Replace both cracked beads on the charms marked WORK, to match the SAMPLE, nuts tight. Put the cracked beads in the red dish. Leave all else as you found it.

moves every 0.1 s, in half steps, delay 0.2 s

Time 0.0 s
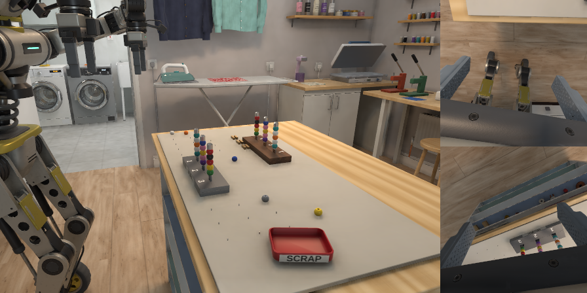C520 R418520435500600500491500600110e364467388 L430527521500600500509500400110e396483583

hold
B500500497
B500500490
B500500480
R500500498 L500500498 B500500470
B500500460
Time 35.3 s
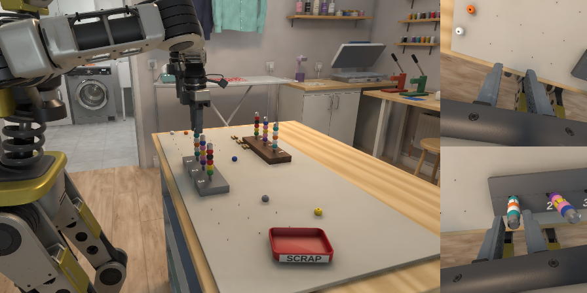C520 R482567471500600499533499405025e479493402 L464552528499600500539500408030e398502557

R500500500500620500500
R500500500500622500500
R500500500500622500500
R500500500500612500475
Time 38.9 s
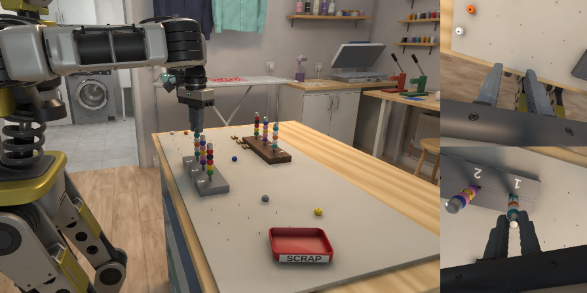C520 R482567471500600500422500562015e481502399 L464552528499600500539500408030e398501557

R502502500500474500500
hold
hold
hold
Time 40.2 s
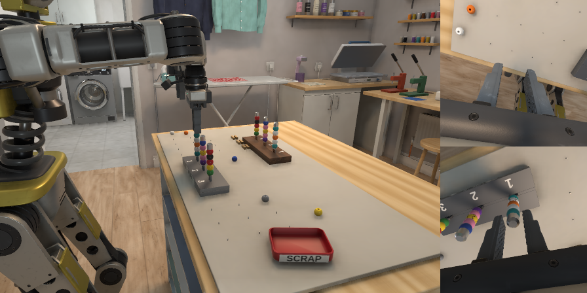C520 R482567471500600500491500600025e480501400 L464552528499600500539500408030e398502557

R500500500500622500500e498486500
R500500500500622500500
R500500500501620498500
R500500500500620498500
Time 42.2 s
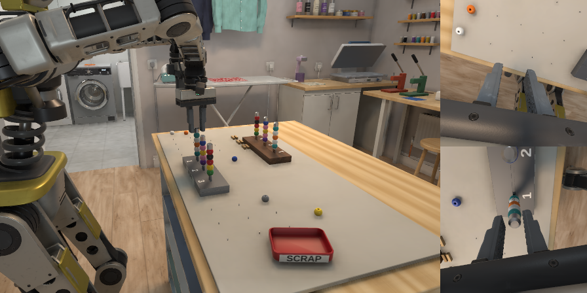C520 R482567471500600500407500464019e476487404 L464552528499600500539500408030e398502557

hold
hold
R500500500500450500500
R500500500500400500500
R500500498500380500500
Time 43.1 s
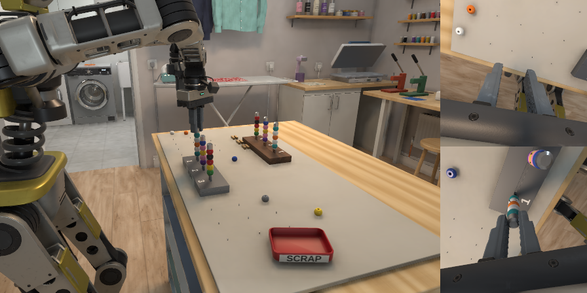C520 R482567471500600500450500414015e478490402 L464552528499600500539500408030e398502557

R500500500500380498500
R500500500500378498500
R500500500500378500500
R500500500498380500500
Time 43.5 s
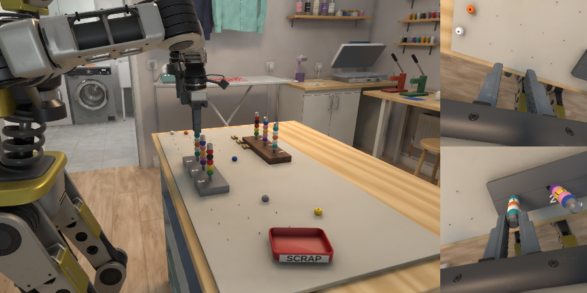C520 R482567471500600500535500406015e479494401 L464552528499600500539500408030e398502557

R502500500498380499500
R500500500500380498500
R501500498500380500500
R501500498500378500500
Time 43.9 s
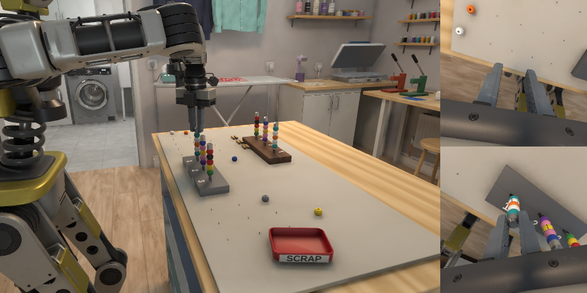C520 R482567471500600500595500469015e480497401 L464552528499600500539500408030e398502557

R502500500500378500500e500502502
R500500500500380498500
R500500500500380498500
R498502500500378500500
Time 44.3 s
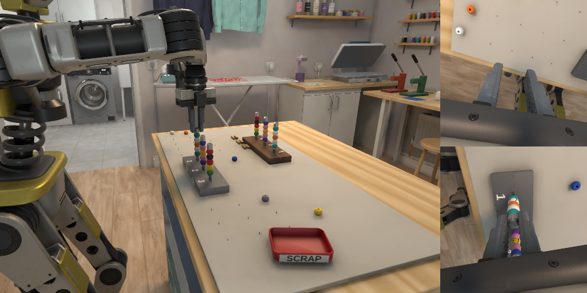C520 R482567471500600500584500555015e480499400 L464552528500600500539500408030e398501557

R500500500498378500500
R500500500498380500500
R498500500500380500500
R500500500500380500500
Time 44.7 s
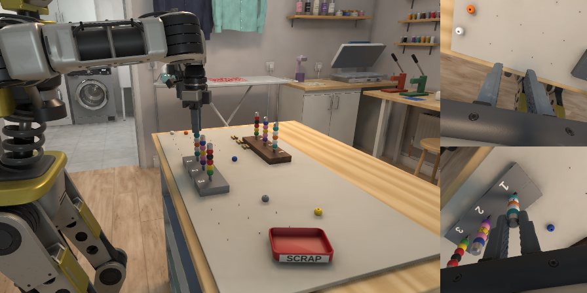C520 R482567471501600500510500599015e480500400 L464552528499600500539500408030e398501557

R500500500498378500500
R500502500498378500500
R500502500500388500500
R500500500500430500500
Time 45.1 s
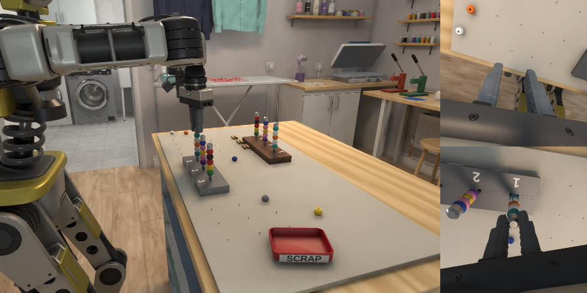C520 R482567471500600500429501571015e481502400 L464552528499600500539500408030e398501557

R500500500500474500500
hold
R500500500500500500500
hold
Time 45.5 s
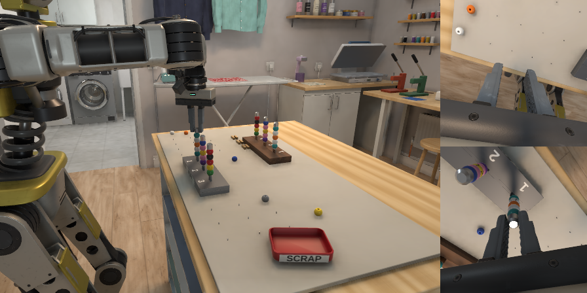C520 R482567471500600500403500524015e481503399 L464552528499600500539500408030e398501557

R500494500
R500488500
R500490500
hold
hold
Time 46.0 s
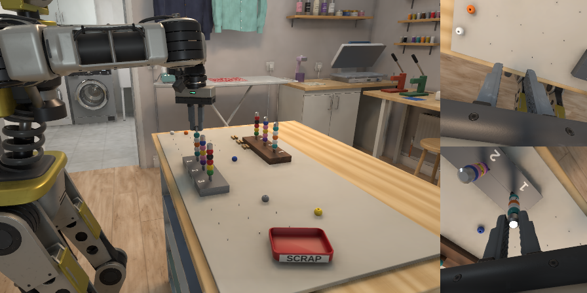C520 R482565471500600500403500524015e481502399 L464552528499600500539500408030e398501557

R502482500500514500500
R509470496500530500500
R530488487500554500500
R550518477500572500500
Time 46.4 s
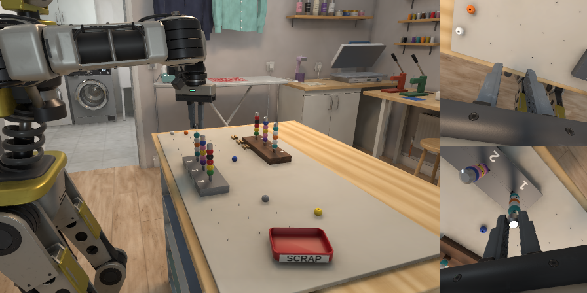C520 R482563471500600500405500531015e481501399 L464552528499600500539500408030e398501557

R565542470500582500500
R570554466500584500500
R572560466500584500500
R568562467500584500500e503524487
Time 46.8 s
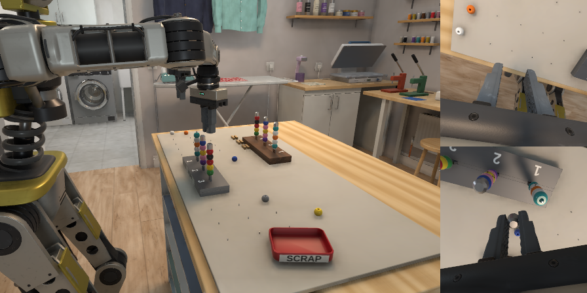C520 R493567466500600500434500575015e482502396 L464552528499600500539500408030e398501557

R557566472502584500500e500530492 Le500496498
R542570479501580498500
R526566487500568498500
R513556495500552500500
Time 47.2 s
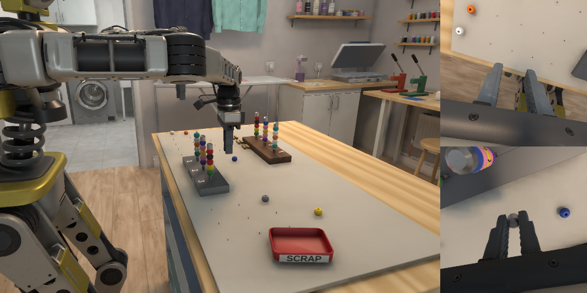C520 R506581459499600500490500600015e483509393 L464552528500600500539500408030e398501557

R504540499500532500500
R500528500500514500500
R500520500
R500516500500500500515
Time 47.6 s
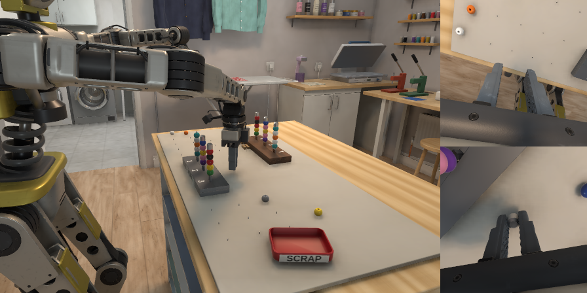C520 R509592458500600500523500597015e482516395 L464552528499600500539500408030e398501557

R500510500
R500504500
hold
hold
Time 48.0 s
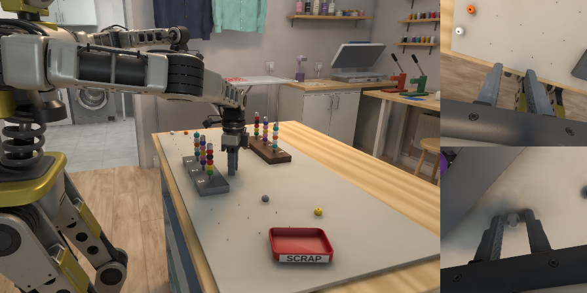C520 R509595458500600500524500597030e481518396 L464552528499600500539500408030e398501557

hold
R500478500
R500454500
R500432500
R498422500
R493412504
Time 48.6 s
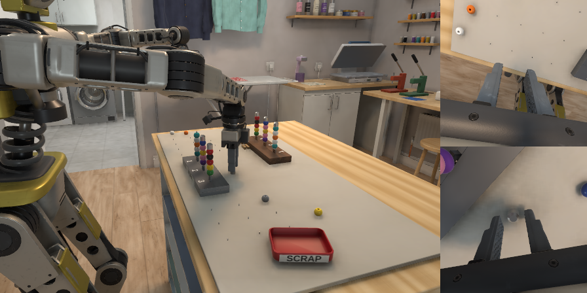C520 R509591458500600500524500597030e482515395 L464552528499600500539500408030e398501557

R482410511
R462416520500500500500
R443430527
R426450535
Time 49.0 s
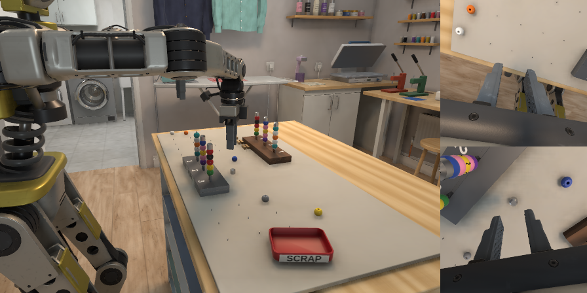C520 R507572459500600500524500597030e483505392 L464552528499600500539500408030e398501557

R419466539
R419478539
R428488534
R450508525
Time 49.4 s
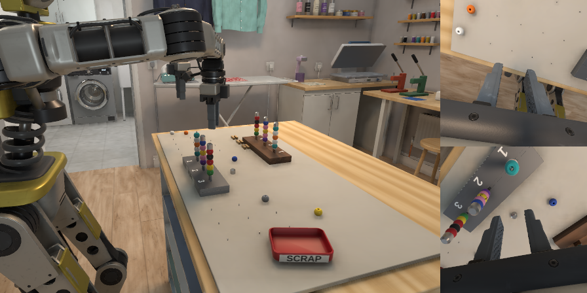C520 R493561466500600500524500597030e482498395 L464552528499600500539500408030e398501557

R476522512
R493520504
hold
hold
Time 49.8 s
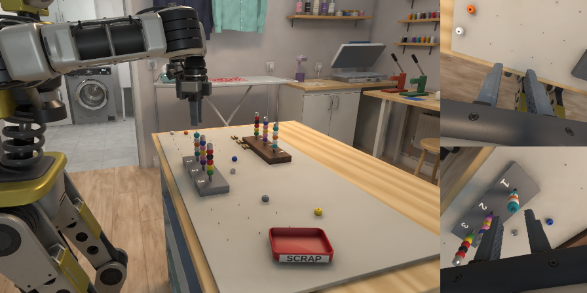C520 R482561471500600500524500597030e480498399 L463552528499600500539500408030e398501557

hold
R502518500
R500538498
R500548498
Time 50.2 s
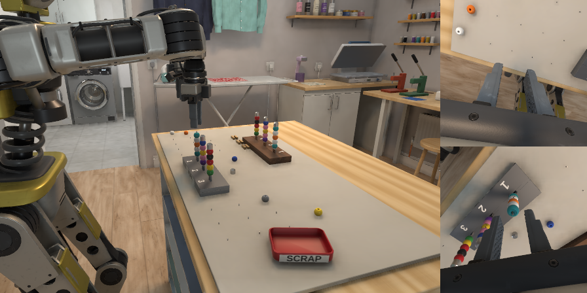C520 R481563471500600500524500597030e480498400 L464552528499600500539500408030e398501557

R500550500
R500546500
R500538500e499512504
R500528500
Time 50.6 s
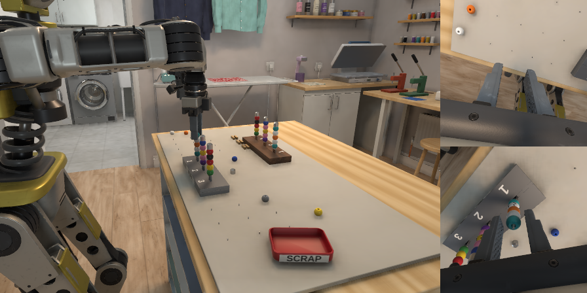C520 R481573471500600500524500597030e481503400 L464552528499600500539500408030e398501557

R500522500
R500512500
hold
R500500500500500500470
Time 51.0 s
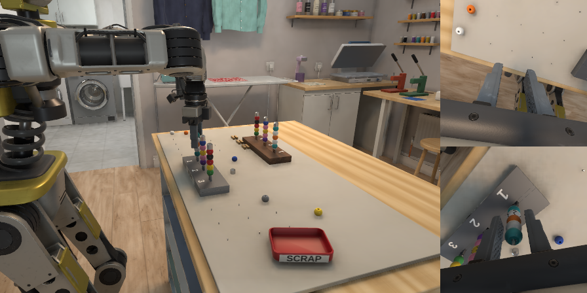C520 R481579471500600500524500597030e480506401 L464552528499600500539500408030e398500557

hold
hold
hold
hold
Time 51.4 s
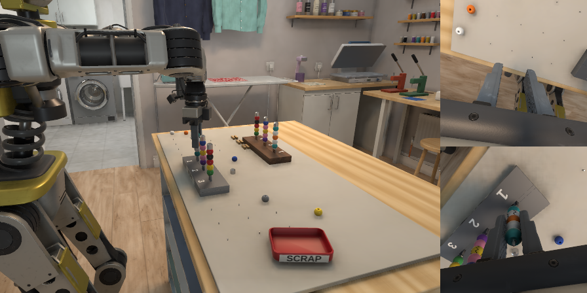C520 R481579471500600500524500597017e480506401 L464552528499600500539500408030e398500557

hold
R500490500
R500476500
R500464500
R500458500
R500456500
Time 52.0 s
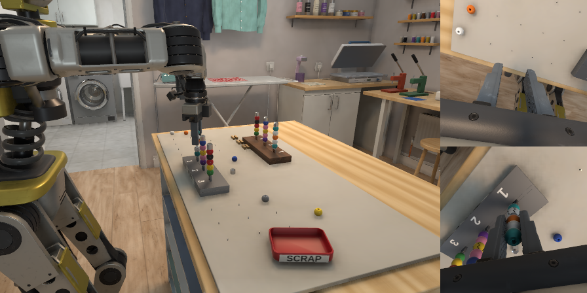C520 R481575471500600500524500597017e480505401 L464552528499600500539500408030e398500557

R502454500
R500458500
R500466500
R500482500
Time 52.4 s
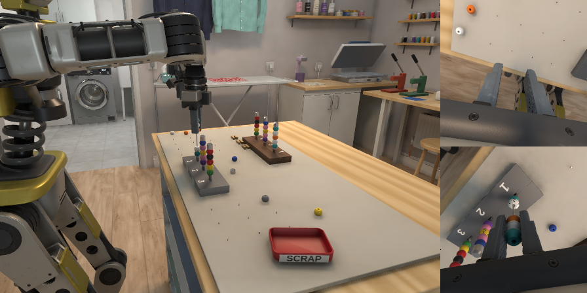C520 R482566471500600500524500597017e480500400 L464552528499600500539500408030e398500557

hold
hold
R501480494 L507502478
R506462482 L515504453
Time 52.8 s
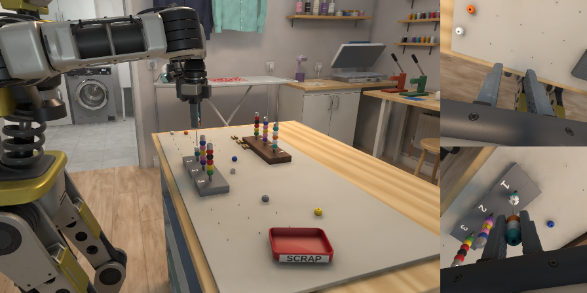C520 R482563471500600500524500597017e480498400 L464552528499600500539500408030e398500557

R515464453 L523506428
R523476428 L526508413
R528486413 L528510405
R529490408 L530510404500500498500
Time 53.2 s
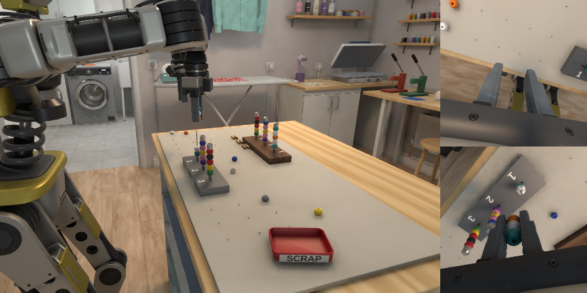C520 R484556464500600500524500597017e481495395 L467553517499600500539500408030e404500555

R529492408 L532510404
R529492408 L530508404
R529494408 L529508402
R529494408e487496415 L530510404
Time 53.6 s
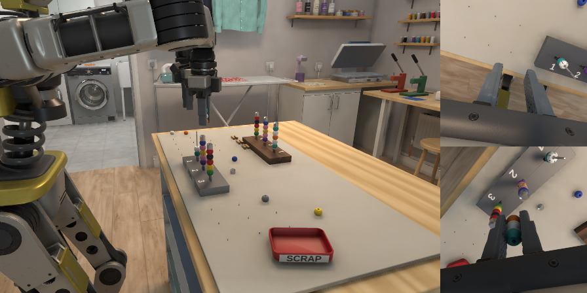C520 R490554445500600500524500597017e484493375 L474555496500600500539500408030e421499549

R526494413e483494422 L529514410
R524492422 L525518420
R518494440 L516526447
R513496460 L508530475e516504482
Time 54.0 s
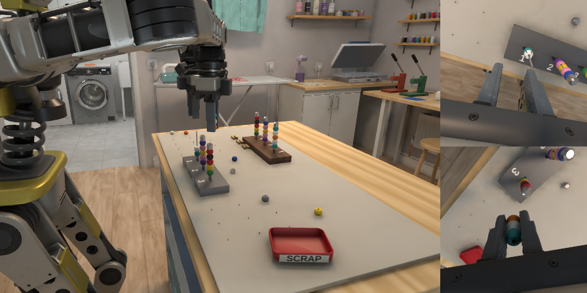C520 R496553426500600500524500597017e481493357 L480558476500600500539500408030e437499537

R507498480 L502522493e506502492
hold
hold
hold
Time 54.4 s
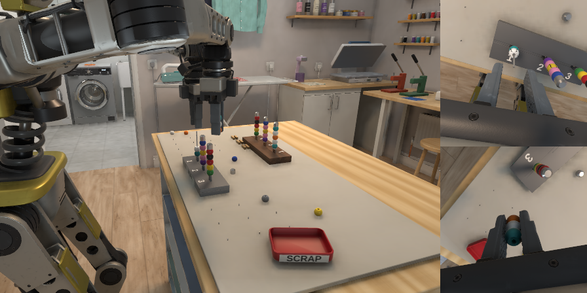C520 R498552418500600500524500597017e479493349 L482562471500600500539500408030e442501531

L500522502
L500544502
L500556500
L500558500
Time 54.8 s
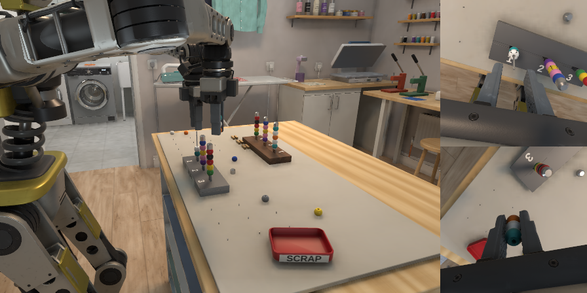C520 R498552418500600500524500597017e479493349 L482565471500600500539500408030e442502531

L500556500
L500550500
L500538500
L500528500
